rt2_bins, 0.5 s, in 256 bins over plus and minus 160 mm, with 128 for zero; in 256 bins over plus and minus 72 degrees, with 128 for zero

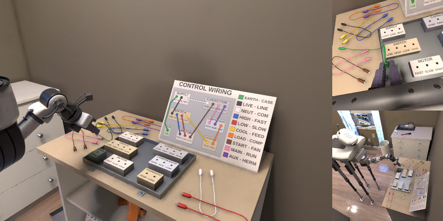R 662 228 133, 64 0 -77, -1 -100 0, 11. Base. Camera 126 -439 560, 78 49 -39, 53 -85 1

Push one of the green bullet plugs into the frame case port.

0 120 123 99 128 128 128 254 128 128 128
